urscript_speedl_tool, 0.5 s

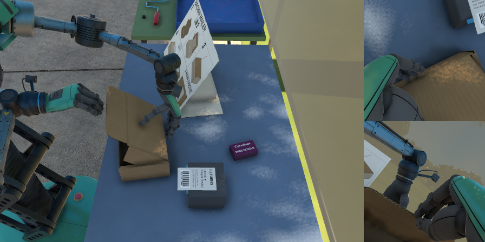R -245 640 612, 71 70 12, 69 -72 11, 0, tips 14 42 124, 22 51 126, 4 52 125, -12 51 122, -27 53 109. L -83 759 624, -62 70 -35, -72 -69 -10, 96, tips 15 7 124, 21 -104 125, 4 -105 125, -13 -105 122, -28 -103 103. Base. Camera 876, 0 76 65, 100 0 0

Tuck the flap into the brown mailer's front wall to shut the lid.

speedl(in_tool([0.005, 0.010, 0.025, 0.02, -0.01, 0.01]), a=5) # right
rq_move(255) # right
set_thumb([0.000, 0.000, 0.000]) # right
set_index([0.000, 0.000, 0.000]) # right
set_middle([0.000, 0.000, 0.000]) # right
set_ring([0.000, 0.000, 0.000]) # right
set_little([0.000, 0.000, 0.000]) # right
speedl(in_tool([0.001, 0.001, 0.002, 0.00, 0.00, 0.00]), a=5) # left
rq_move(3) # left
set_thumb([0.000, 0.000, 0.000]) # left
set_index([0.000, 0.000, 0.000]) # left
set_middle([0.000, 0.000, 0.000]) # left
set_ring([0.000, 0.000, 0.000]) # left
set_little([0.000, 0.000, 0.000]) # left
set_base([0.000, 0.000, 0.000])
